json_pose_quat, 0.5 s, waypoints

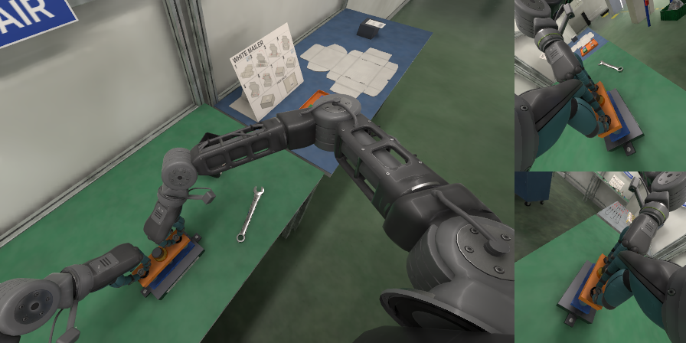R 485 -54 119, 1 -1 -100, -2 100 -1, 4, tips 14 32 124, 16 59 126, 7 43 66, -10 41 57. L 485 54 119, 1 0 -100, -4 100 0, 4, tips 16 -33 124, 17 -59 126, 7 -44 66, -10 -41 57. Base. Camera 204 -55 702, 35 -43 -83, -78 -63 0
{"right": {"position": [0.485, -0.054, 0.119], "rotation": [0.006, -0.011, 1.000, -0.003], "gripper": 0.004, "thumb": [0.014, 0.032, 0.124], "index": [0.016, 0.059, 0.126], "middle": [0.007, 0.043, 0.066], "ring": [-0.010, 0.041, 0.057]}, "left": {"position": [0.485, 0.054, 0.119], "rotation": [0.004, -0.022, 1.000, 0.000], "gripper": 0.004, "thumb": [0.016, -0.033, 0.124], "index": [0.017, -0.059, 0.126], "middle": [0.007, -0.044, 0.066], "ring": [-0.010, -0.041, 0.057]}, "base": [0.000, 0.000, 0.000]}

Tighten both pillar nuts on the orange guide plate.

{"right": {"rotation": [0.006, 0.371, 0.929, -0.004], "gripper": 0.000, "thumb": [0.018, 0.049, 0.118], "index": [0.019, 0.042, 0.119], "middle": [0.007, 0.044, 0.063], "ring": [-0.010, 0.042, 0.056]}, "left": {"rotation": [0.005, 0.363, 0.932, -0.003], "gripper": 0.000, "thumb": [0.017, -0.050, 0.119], "index": [0.019, -0.043, 0.119], "middle": [0.007, -0.044, 0.063], "ring": [-0.010, -0.042, 0.056]}}
